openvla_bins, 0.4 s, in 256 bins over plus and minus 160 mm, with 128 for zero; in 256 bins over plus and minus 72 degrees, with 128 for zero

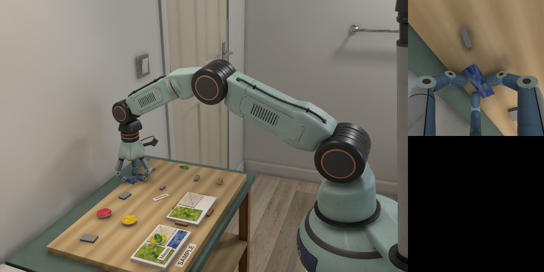R -242 148 1368, 1 92 39, 10 39 -92, 33, tips 0 -26 133, 23 13 133, -18 9 134. Base. Camera 683, -3 -92 -39

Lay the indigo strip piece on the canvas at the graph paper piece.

128 128 128 128 128 128 28 128 131 126 125 127 127 129 127 126 128 128 128
